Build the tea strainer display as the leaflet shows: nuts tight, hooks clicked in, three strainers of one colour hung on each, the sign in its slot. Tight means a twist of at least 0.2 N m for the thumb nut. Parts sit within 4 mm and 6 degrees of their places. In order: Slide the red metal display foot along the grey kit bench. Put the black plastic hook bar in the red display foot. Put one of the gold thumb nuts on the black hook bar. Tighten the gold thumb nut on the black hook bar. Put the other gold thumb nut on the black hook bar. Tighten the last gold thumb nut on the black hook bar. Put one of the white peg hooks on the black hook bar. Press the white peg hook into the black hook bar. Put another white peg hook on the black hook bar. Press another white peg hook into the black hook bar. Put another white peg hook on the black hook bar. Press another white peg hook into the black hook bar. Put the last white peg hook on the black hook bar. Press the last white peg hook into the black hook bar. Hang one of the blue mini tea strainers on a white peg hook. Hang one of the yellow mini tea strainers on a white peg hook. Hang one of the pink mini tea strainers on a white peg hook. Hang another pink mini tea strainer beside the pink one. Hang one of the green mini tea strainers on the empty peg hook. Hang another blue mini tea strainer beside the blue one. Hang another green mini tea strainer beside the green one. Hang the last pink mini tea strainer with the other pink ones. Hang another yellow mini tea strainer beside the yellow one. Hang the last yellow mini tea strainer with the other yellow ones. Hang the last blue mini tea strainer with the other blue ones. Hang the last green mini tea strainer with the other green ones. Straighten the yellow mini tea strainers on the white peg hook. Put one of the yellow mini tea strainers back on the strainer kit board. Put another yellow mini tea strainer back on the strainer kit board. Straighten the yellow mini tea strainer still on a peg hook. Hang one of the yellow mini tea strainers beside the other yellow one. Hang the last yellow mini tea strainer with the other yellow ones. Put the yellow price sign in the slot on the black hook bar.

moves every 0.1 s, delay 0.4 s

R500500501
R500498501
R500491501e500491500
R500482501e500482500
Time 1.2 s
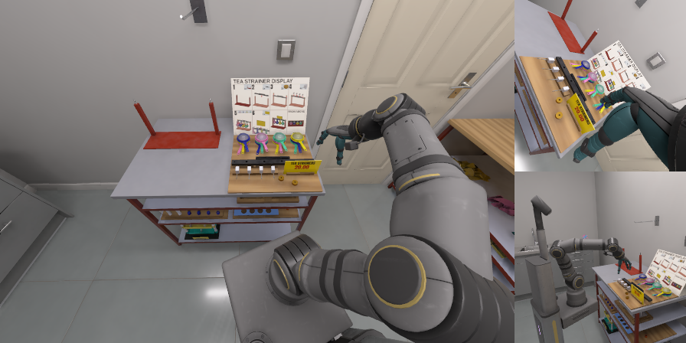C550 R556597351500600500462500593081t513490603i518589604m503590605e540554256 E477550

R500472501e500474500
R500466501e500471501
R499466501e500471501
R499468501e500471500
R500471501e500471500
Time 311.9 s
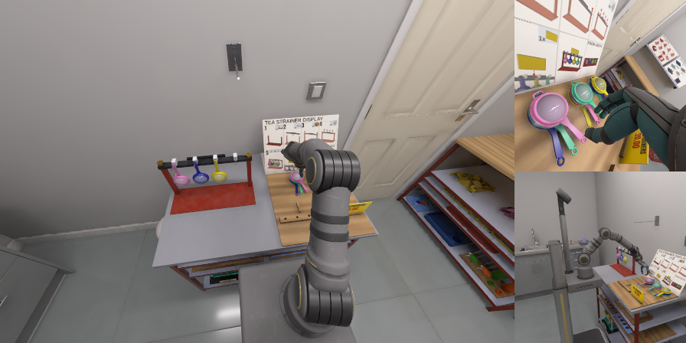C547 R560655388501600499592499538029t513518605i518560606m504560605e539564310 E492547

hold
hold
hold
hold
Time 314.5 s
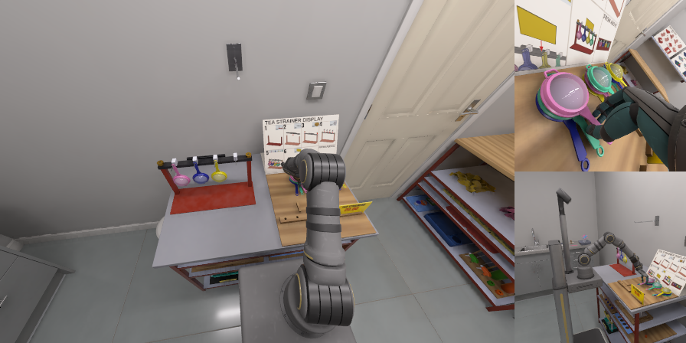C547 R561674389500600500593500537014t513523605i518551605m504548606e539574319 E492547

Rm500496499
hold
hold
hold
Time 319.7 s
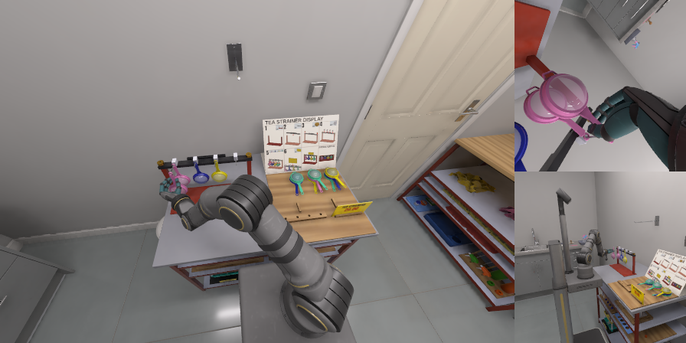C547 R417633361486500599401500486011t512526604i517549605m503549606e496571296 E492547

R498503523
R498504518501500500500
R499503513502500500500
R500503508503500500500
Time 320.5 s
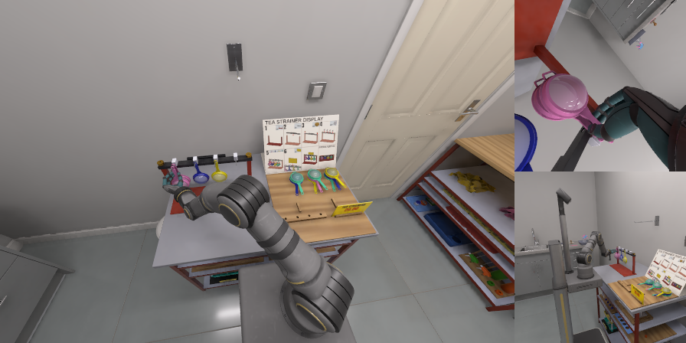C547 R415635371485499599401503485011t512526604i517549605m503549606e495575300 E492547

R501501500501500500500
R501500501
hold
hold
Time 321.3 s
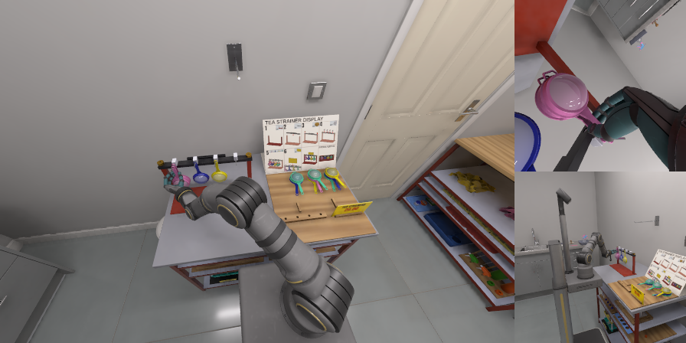C547 R415636372485495599401503485011t512526604i517549605m503549606e494577301 E492547

Rt500499500i500502500m500502500
Rt500498500i500503500m500503500
Rt500497500i500503500m500503500
Rt500496500i500504500m500504500
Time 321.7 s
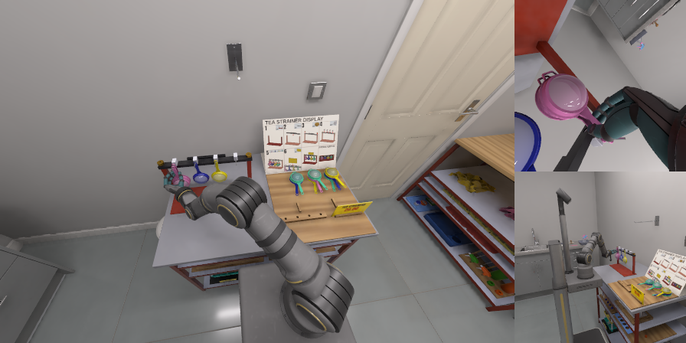C547 R415636372485495599401503485012t512525605i517550605m503549606e494577301 E492547

Rt500499500i500504500m500505500
hold
hold
R502500494
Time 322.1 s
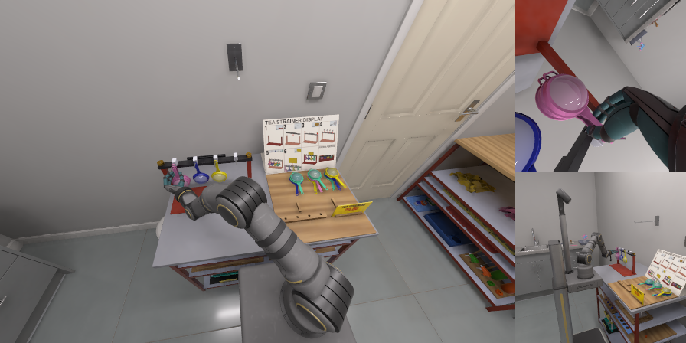C547 R415636372485495599401503485018t512522605i517553605m503552606e494577301 E492547

R503500485
R507499470t500496500i501505500m501504500
R512496457499499501500t500490500i501511500m501510500
R525487456495498502500t500485500i500515500m501515500
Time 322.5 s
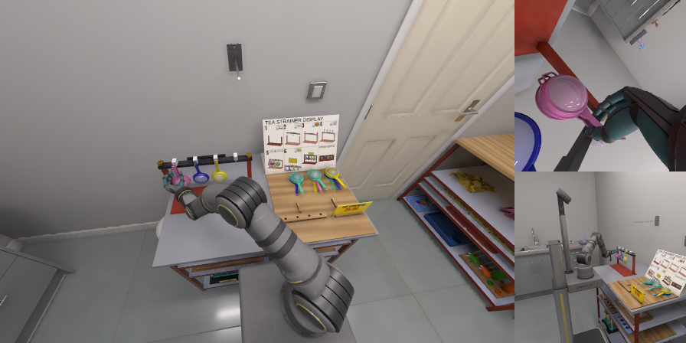C547 R415636372485495599401503485022t512522605i517556605m503557606e494577301 E492547

R544471466489496504500t500482500i500518500m500518500
R562457483484495507500t500481500i500518500m500518500
R576451498481495509500t501482499i500514500m500517499
R582453509479495510500i500509500
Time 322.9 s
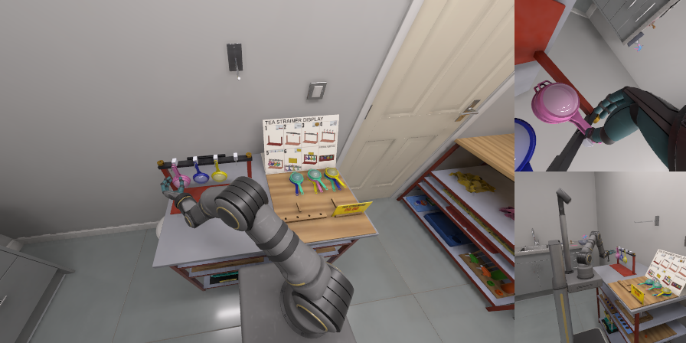C547 R417636363485495599401503485034t512517605i518563606m504563606e494574298 E492547

R585458517479496511500i500505499
R587464524478498511500
R587471530477500510500
R587479534475502509500
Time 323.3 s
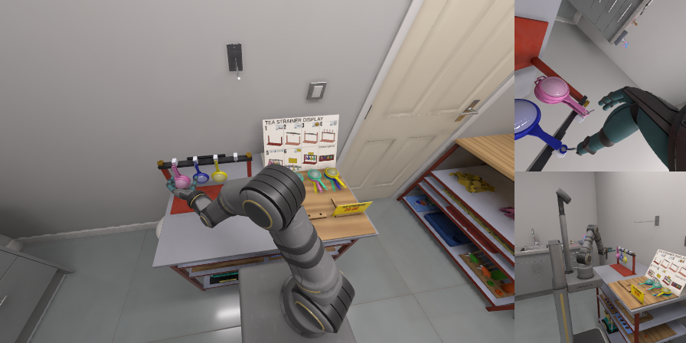C547 R435624357479510597402493480077t513494605i518584606m504584606e508559291 E492547

R587487537474504507500i500503499
R588496539472506506500
R588503540471508504500
R587511541469509503500
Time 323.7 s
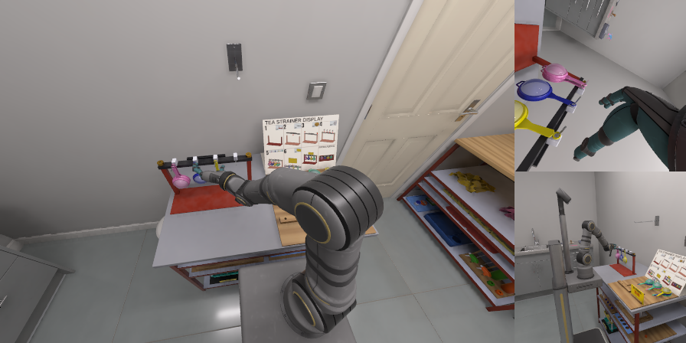C547 R460613364474529592405477480081t513491604i518584606m504587605e527549281 E492547

R585519540468511502500
R583526540466511501500
R581531539465512500500
R579536539465512499500
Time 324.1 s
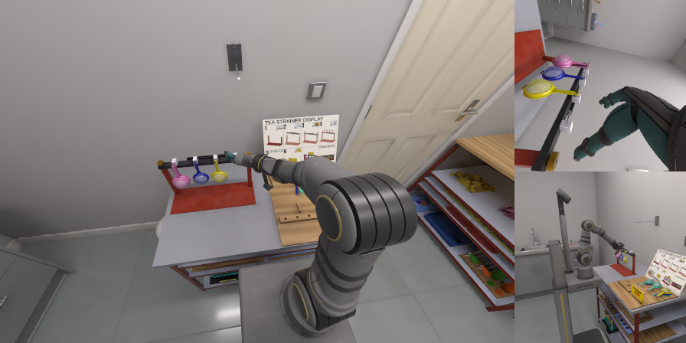C547 R487615375475553581406466494081t513491604i518585605m504587605e534550278 E492547

R578540538464512497500
R576543537464513496500
R575546536465513495500
R572550532467514494500
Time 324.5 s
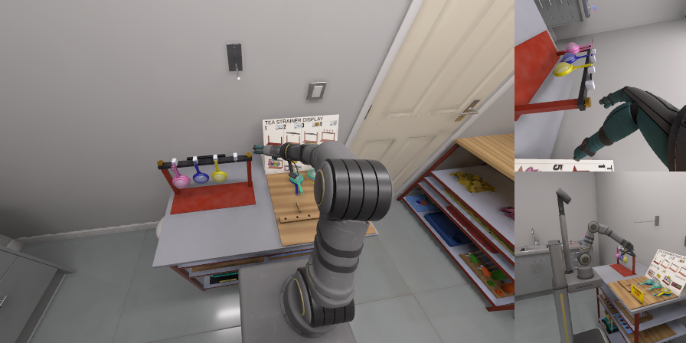C547 R513621387483579559407467517081t513491604i518585605m504587605e536551289 E492547

R567556528470514494500
R554559521476512495500
R536560513484509496500
R519554506492505498500
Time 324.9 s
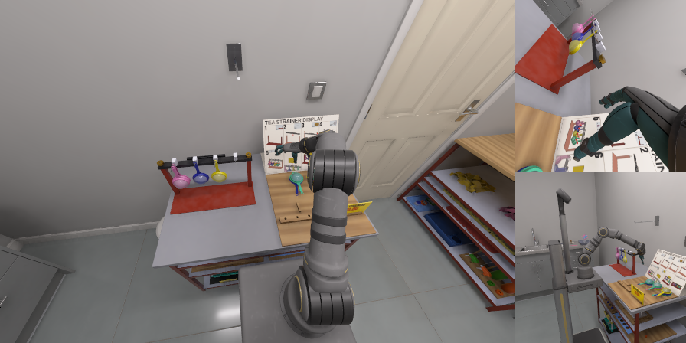C547 R538635398492596527410482539081t513491604i518585605m504587605e539562308 E492547

R507544502
R502531501
hold
hold
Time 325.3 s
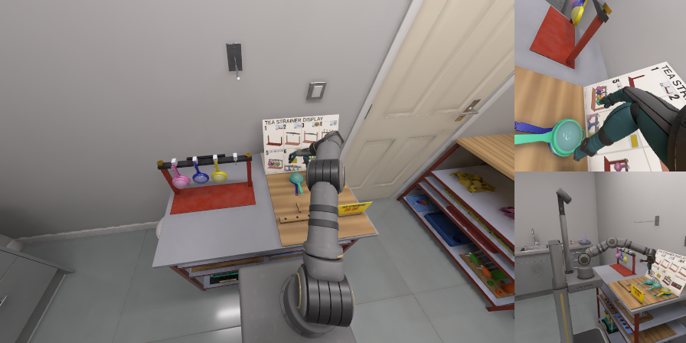C547 R554654403499600501415499552081t513491604i518585605m504587605e546583323 E492547

R499502500
hold
hold
hold
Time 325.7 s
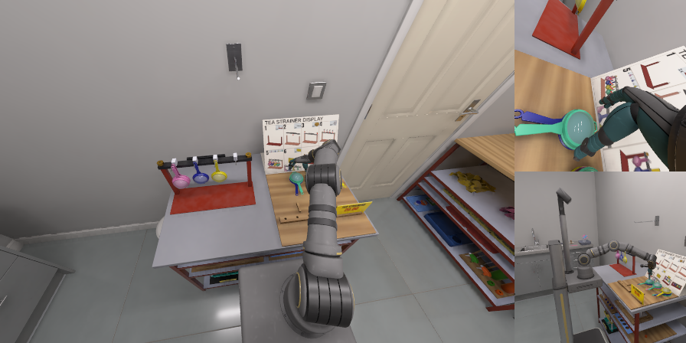C547 R555663404500600500415500553081t513491604i518585605m504587605e547590326 E492547

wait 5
R500508499
R499516499500501500500
R499523499
R500524500
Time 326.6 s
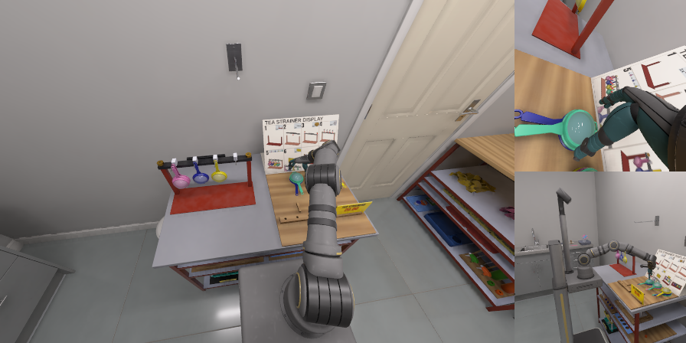C547 R555664404500600500415500553081t513491604i518585605m504587605e547590326 E492547

R500523500
R500520500
R500514500
hold
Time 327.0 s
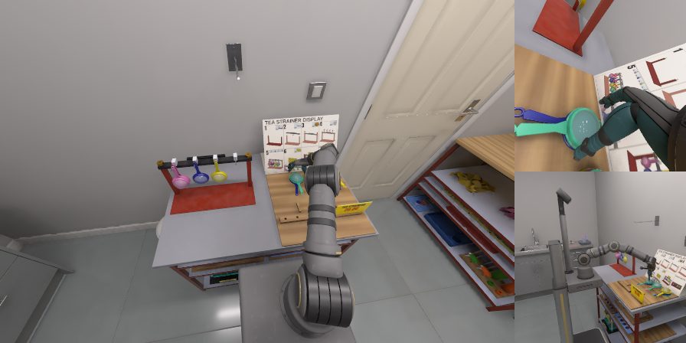C547 R555669403500600500416500554081t513491604i518585605m504587605e547592327 E492547

hold
Rt500505501i500499500m500497500
Rt500507501i500497500m500494500
hold
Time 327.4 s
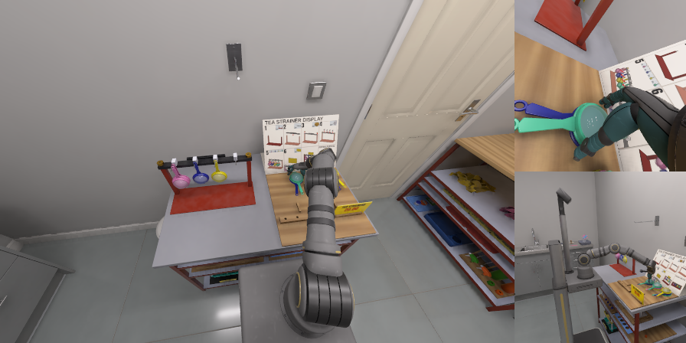C547 R555675403500600500416500554081t513491604i518585605m504587605e548595328 E492547

Rt499505500i500500499m500494500
Rt499500500i500506498m500494500
Rt499499500i500507498m500495500
Rm500495500
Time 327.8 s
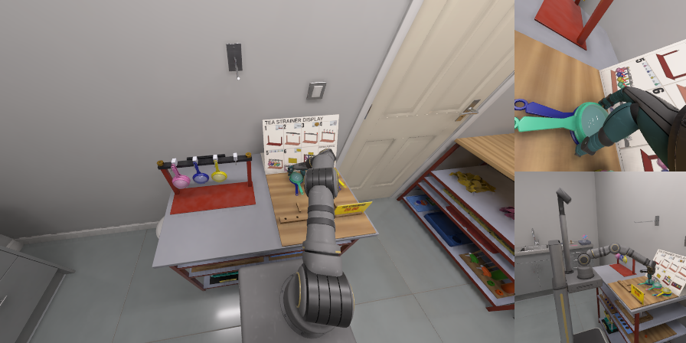C547 R555675403500600500416500554074t513496605i518581607m504584605e548596328 E492547

Rt500499500m500495501
Rm500495500
Rt500502500i500501499m499500500
Rt500508501i500498500m500500499
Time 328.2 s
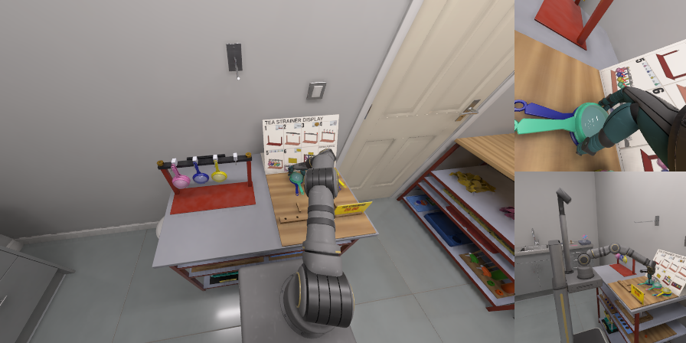C547 R555675403500600500416500554071t512496605i517583606m504577605e548596328 E492547

Rt500512502i500496501m500499500
Rm500497500
Rt500508501i500499500m500494500
hold
hold
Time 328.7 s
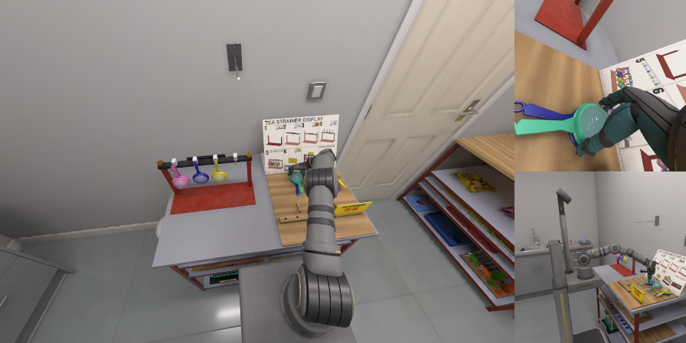C547 R555675403500600500416500554070t513497605i517583606m503576605e548596328 E492547

R500490500
R500479500500501501500
R499466499500502502500
R496459497500505506500
R489461492499512514500
R481469487498519524500
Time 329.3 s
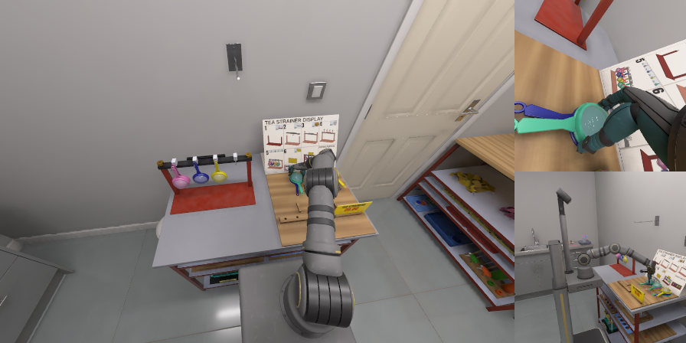C547 R555675403500600500416500554067t513499605i517579607m503576605e548596328 E492547

R475479484498526531500
R471486482498530536500
R469491481498532537500e510472481
R468495479498532538500
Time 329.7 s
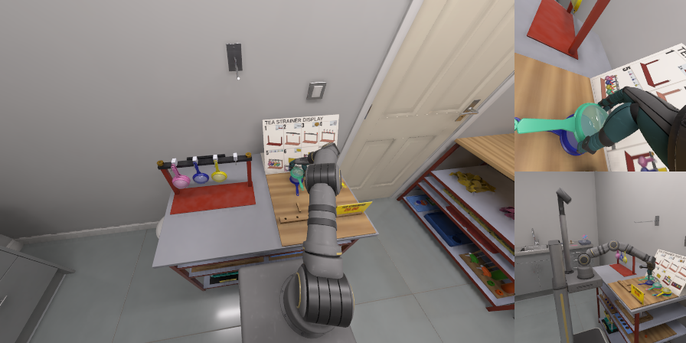C547 R554664403494600500419495558067t513498605i517579607m503576605e547588326 E492547

R467497478497532537500
R465498476497532537500
R463498475496533537500
R461499473496534537500
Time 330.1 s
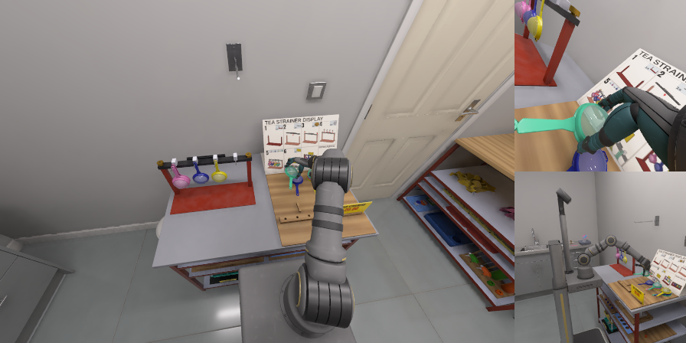C547 R544658398461592505446472579067t513498605i517579607m503576605e548578320 E492547

R459499473496534536500t499508501m501495500
R458500472495534536500
R457500472495534535500
R457500471494534536500
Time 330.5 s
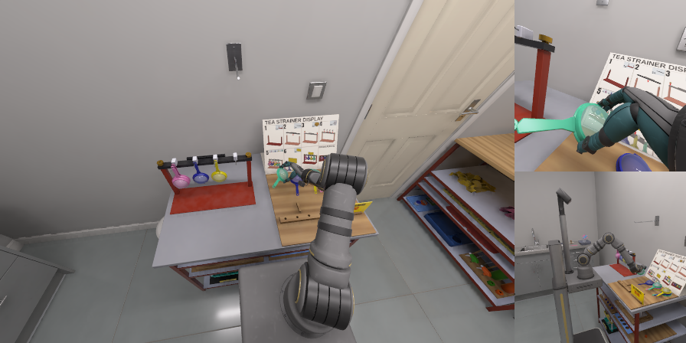C547 R532656391432570522490461592067t513499605i517579607m503576605e550572315 E492547

R457499470494534535500
R457498469493533535500
R458497468493533535500
R459495468493533536500
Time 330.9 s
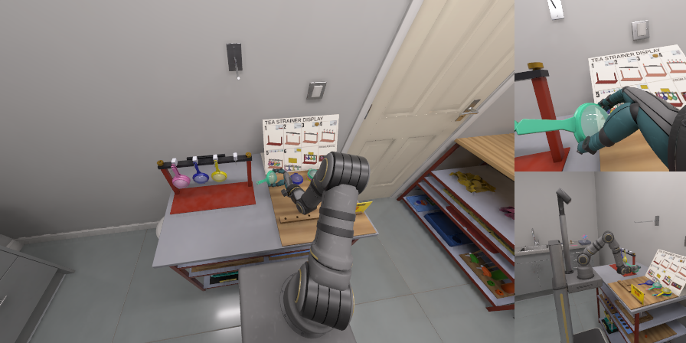C547 R518654383422542547538472588067t512498605i517579607m504576606e549571315 E492547

R459493468494533536500
R460491469494533536500
R459490471493533536500e470525513
R459491476492532535500e465515507
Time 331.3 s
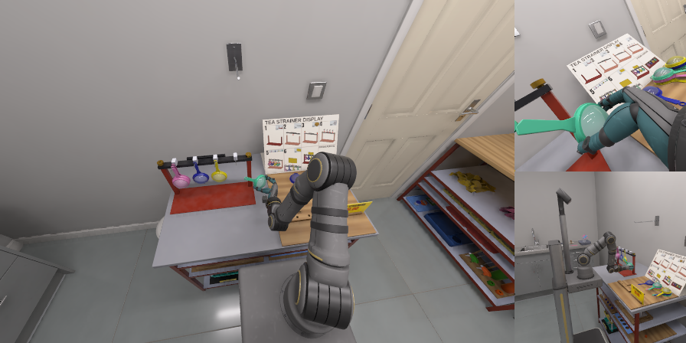C547 R505653375433517572573499569067t512498605i517579607m504576606e544574319 E492547

R461493488493528531500e460504499
R465496501494522526500e464498495
R475500513496514517500e476497495
R485501519
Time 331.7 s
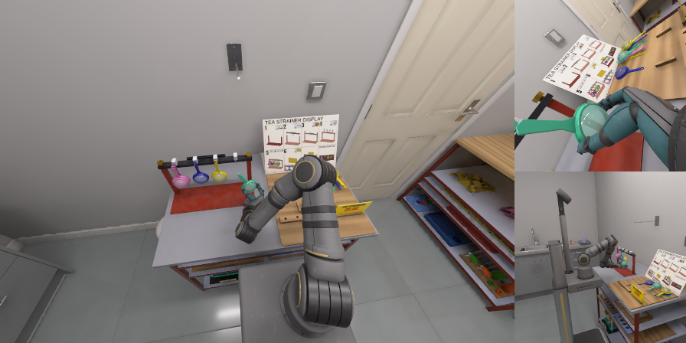C547 R493650365459501591586535538067t512498605i517579607m504576606e537583324 E492547

R494502517
R499501511499500501500
hold
hold
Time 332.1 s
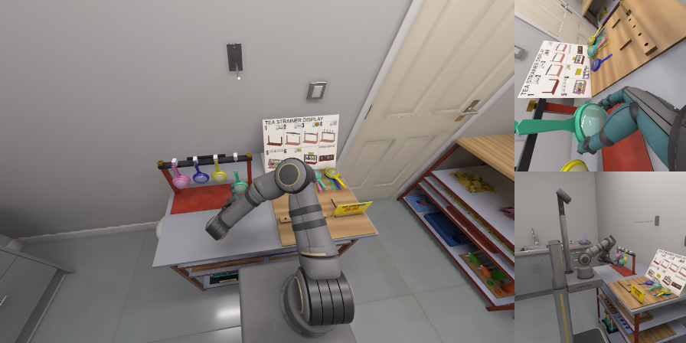C547 R482648364484499599578562513067t512498605i517579607m504576606e526584324 E492547

Rt501508501
hold
hold
hold
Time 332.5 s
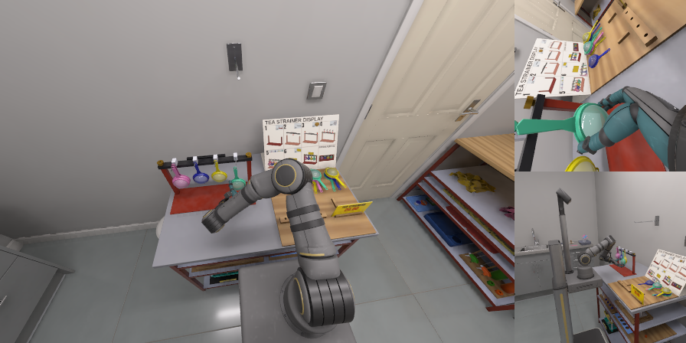C547 R481649368486500599576564510067t512499605i517579607m504576606e525584323 E492547

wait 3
R501500506
R501501513499499501500
R501502519
R500502522
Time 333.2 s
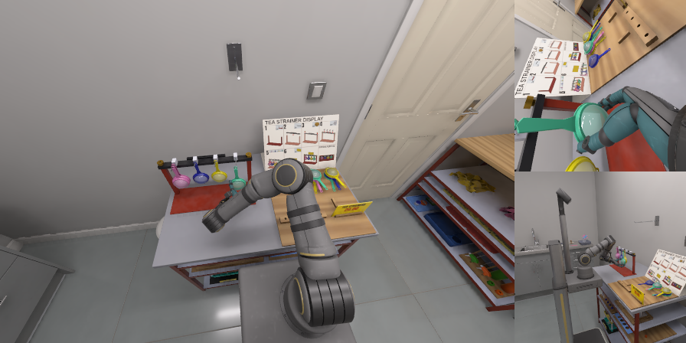C547 R481649368486500599576564511067t513499605i517580607m504576606e525584323 E492547

R498503522
R497503523500500500500
R497503523
R498503523
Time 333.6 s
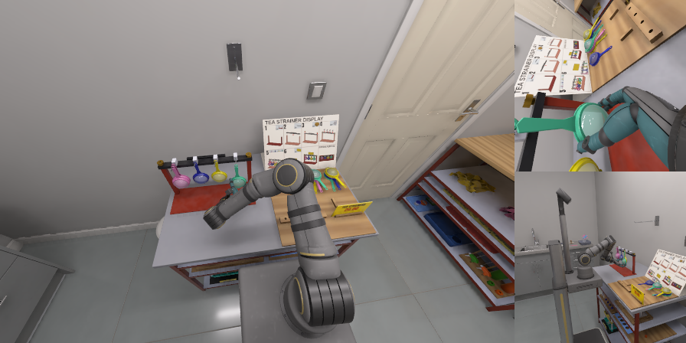C547 R481649372486501599575565511067t513499605i517580607m504576606e526584324 E492547

R498503518501500500500
R499503513
R500503508502500500500
R500502505502500500500
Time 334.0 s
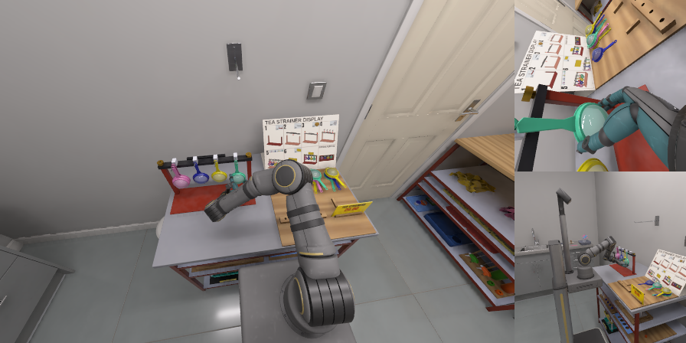C547 R480650379486501599576565510067t513499605i517580607m504576606e525586324 E492547

R500502503503500501500
R500502502
R501502502502500501500
R501501501
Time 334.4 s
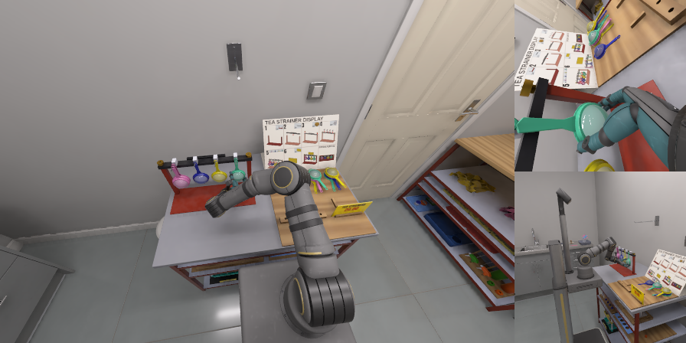C547 R479651383486499599576564511067t513499605i517580607m504576606e524588325 E492547

hold
hold
Rt499504501m499498500
Rt499500500m500499500
